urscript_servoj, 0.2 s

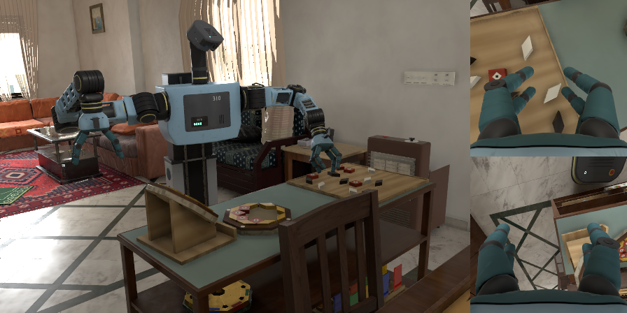R joints 130 98 -104 112 -85 116 106, 337 -464 1061, 0 0 -100, 0 100 0, 112, tips 19 -66 131, 19 66 131, -19 66 131, -19 -66 131. L joints 95 112 -111 136 -112 43 -67, 405 361 911, 59 -16 -79, -15 -98 9, 43, tips 19 30 131, 19 -30 131, -19 -30 131, -19 30 131. Torso joints 673. Base. Camera 1610 -652 1342, -87 44 -24, 46 89 -4
servoj([2.2683, 1.7130, -1.8195, 1.9579, -1.4837, 2.0165, 1.8482]) # right
rq_move(0) # right
set_thumb([0.019, -0.066, 0.131]) # right
set_index([0.019, 0.066, 0.131]) # right
set_middle([-0.019, 0.066, 0.131]) # right
set_ring([-0.019, -0.066, 0.131]) # right
servoj([1.6561, 1.9545, -1.9382, 2.3727, -1.9606, 0.7500, -1.1620]) # left
rq_move(156) # left
set_thumb([0.019, 0.030, 0.131]) # left
set_index([0.019, -0.030, 0.131]) # left
set_middle([-0.019, -0.030, 0.131]) # left
set_ring([-0.019, 0.030, 0.131]) # left
set_torso([0.673])
set_base([0.000, 0.000, 0.0000])

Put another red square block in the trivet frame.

servoj([2.2674, 1.7127, -1.8204, 1.9584, -1.4852, 2.0148, 1.8482]) # right
servoj([1.6209, 2.1658, -1.8908, 2.3187, -1.7207, 0.7418, -1.5688]) # left
set_ring([-0.019, 0.029, 0.131]) # left
set_base([0.000, 0.000, -0.0001])
